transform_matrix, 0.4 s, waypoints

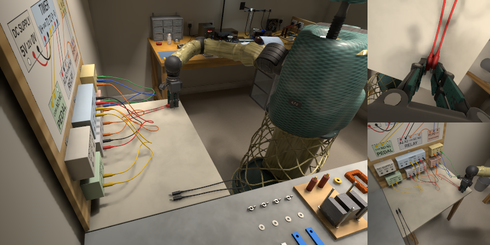R 490 -530 22, 0 0 -100, -34 -94 0, 23. Base. Camera 1171 255 676, -56 -57 -61, -73 69 3
matrix: 0.939 -0.344 0.003 0.490 -0.344 -0.939 -0.002 -0.530 0.004 0.000 -1.000 0.022; gripper: 0.023
base: 0.000 0.000 0.000

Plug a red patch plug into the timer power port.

matrix: 0.930 -0.368 0.002 0.470 -0.368 -0.930 -0.001 -0.520 0.002 0.000 -1.000 0.022; gripper: 0.020
